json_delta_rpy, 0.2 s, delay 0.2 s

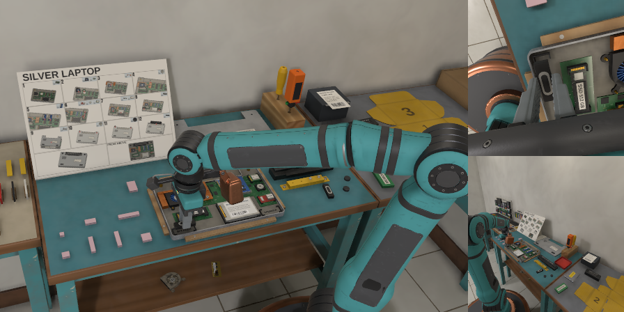R 380 295 48, 0 0 -100, 99 -13 0, 17. Camera -431 733 994, 65 -45 -62, -50 -86 11

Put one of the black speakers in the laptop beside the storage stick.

{"arm": {"position": {"x": 0.1, "y": 0.0, "z": -1.2}, "grip": 0.00}}
